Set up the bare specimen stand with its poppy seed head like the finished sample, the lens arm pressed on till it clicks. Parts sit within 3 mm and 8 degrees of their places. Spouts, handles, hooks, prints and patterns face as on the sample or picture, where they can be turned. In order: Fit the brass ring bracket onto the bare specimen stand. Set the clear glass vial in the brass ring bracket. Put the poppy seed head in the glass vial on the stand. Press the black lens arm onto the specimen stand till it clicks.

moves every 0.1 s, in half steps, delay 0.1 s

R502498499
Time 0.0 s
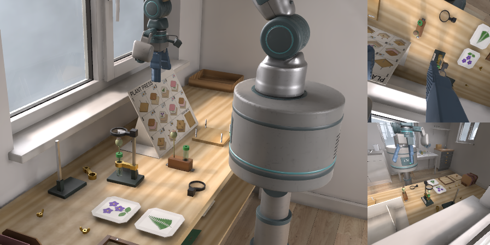C523 R477626656500600500468500405090e527484629

E507509
E522531
E538553
E544563
E535550
hold
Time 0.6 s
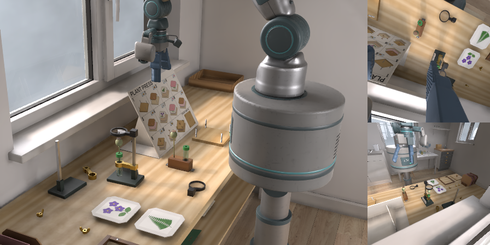C523 R477626656500600500468500405090e527484629

hold
hold
hold
hold
hold
R477512486499508511495
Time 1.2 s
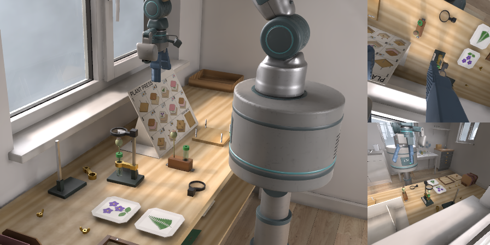C523 R477626656500600500468500405090e527484629

R447530473499518523488
R416550459502528535500
R400556453504532539492
R417546463508526532500
R442530481510518522500
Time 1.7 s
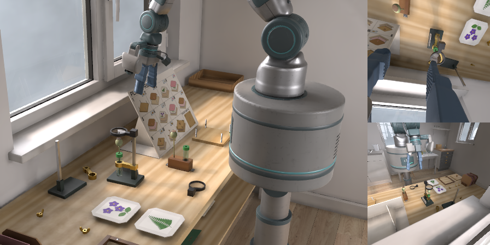C523 R459636648478597504451492413070e519489627

R460518491509512515500
R472510494505508511500
hold
R496498498502500503500
R501496497
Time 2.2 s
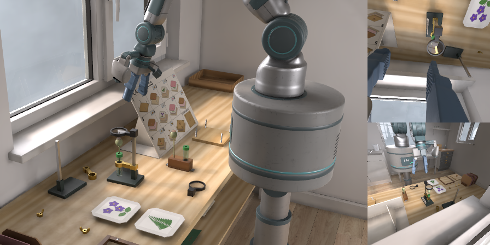C523 R451641646469594510445491417070e512494625

hold
hold
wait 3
R504496499
hold
hold
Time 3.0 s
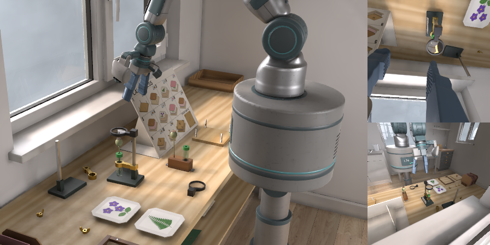C523 R451640646468594511446491416070e512494625

hold
E500503
E500520
E500543
E500559
E500553
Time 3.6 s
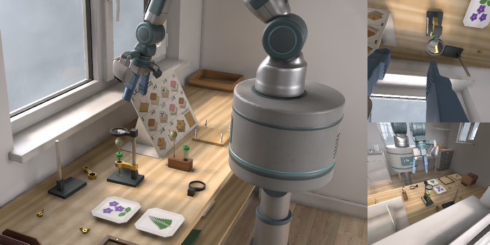C523 R451640646468594511446491416070e512494625

hold
hold
hold
hold
hold
hold
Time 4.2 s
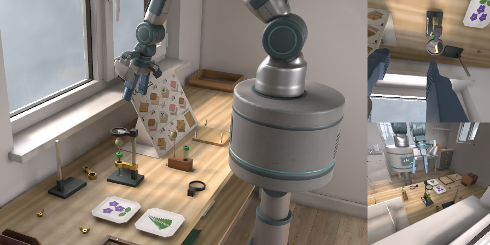C523 R451640646468594511446491416070e512494625

hold
R477508491501504509497
R450516480504508517493
R425524469503508522500
R411526466505510524489
R403530466507510525500
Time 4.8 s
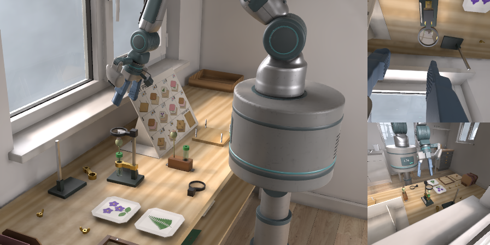C523 R440644642458590515443487419070e507498622

R402532469510512525485
R405538476515514524500
R417546486518516519495
R438554502521520510500
R461562515524522501494
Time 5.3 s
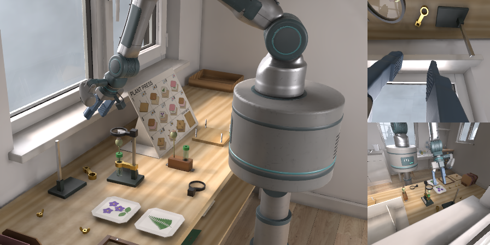C523 R416655636446578531436485425050e491515613

R482572522524522495500
R496578529522522490500
R496574529517520493500
R492566525511514499500
R489560522512512505500
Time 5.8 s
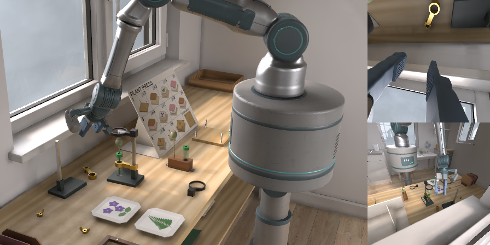C523 R411674642458573554422501437044e480538606

R491560524513512506500
R496562520515510507500
R504562518517510508500
R506562515514506508500
R504562511510504507500
